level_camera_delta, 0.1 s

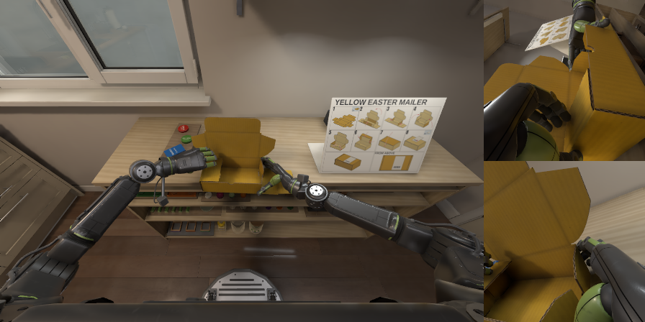R 61 522 378, -92 39 8, 4 -11 99, 96, tips 15 -26 114, 21 127 109, 4 122 114, -13 122 112, -29 118 91. L -136 481 407, 27 70 66, -93 37 -1, 39, tips 15 -20 125, 21 -73 125, 4 -73 125, -12 -74 122, -28 -76 110. Base. Head 0 49. Camera 1406, 0 75 66, 100 0 0

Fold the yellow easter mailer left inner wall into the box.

R498501497500500500500t500501501i500497502m500499500r500498501l500499501 L500501499500500500499t500500500i501501500m500500500r500500500l500500500 B500500500
